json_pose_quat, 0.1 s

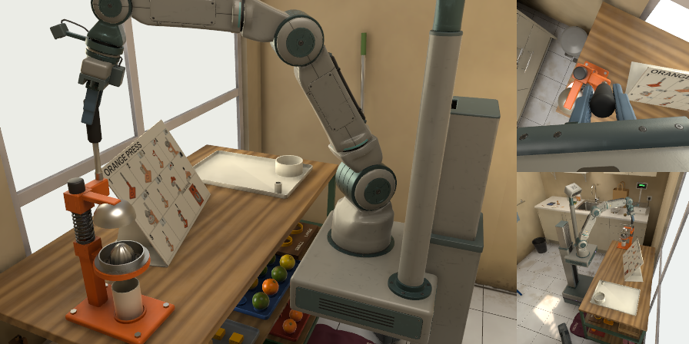R 565 322 438, 30 16 -94, 48 -88 0, 27. Base. Camera -108 1010 702, 37 -84 -40, -92 -40 -1
{"arm": {"position": [0.565, 0.322, 0.438], "rotation": [0.044, -0.955, -0.242, -0.166], "gripper": 0.027}, "base": [0.000, 0.000, 0.000]}

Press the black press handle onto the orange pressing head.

{"arm": {"position": [0.565, 0.323, 0.432], "rotation": [0.043, -0.955, -0.242, -0.165], "gripper": 0.014}}
